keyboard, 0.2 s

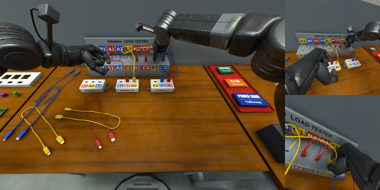R 69 310 539, -10 99 8, 20 -6 98, 11, tips 15 28 124, 15 65 125, 7 44 70, -10 41 63, -22 39 59. L -120 232 329, 71 71 4, 5 0 -100, 15, tips 17 -25 107, 17 -68 107, 7 -43 74, -10 -40 66, -21 -40 59. Base. Head 0 36. Camera 423, 0 76 64, 100 0 0

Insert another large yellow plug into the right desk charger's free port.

R> r13 middle 0 0 2 ring 0 0 1 L> a7 s3 e1 j2
